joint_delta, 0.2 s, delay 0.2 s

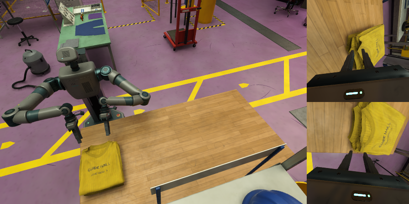R joints 104 25 -91 113 -101 88 -4, 616 -51 167, 42 2 -91, 91 4 42, 44. L joints 72 41 -66 137 -136 98 163, 601 150 124, 70 -11 -71, 70 -11 70, 30. Torso joints 586. Base. Camera 1352 344 1248, -64 16 -75, 29 96 -4

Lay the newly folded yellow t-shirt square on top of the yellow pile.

R474491490431484473431500 L449506467504364440489500
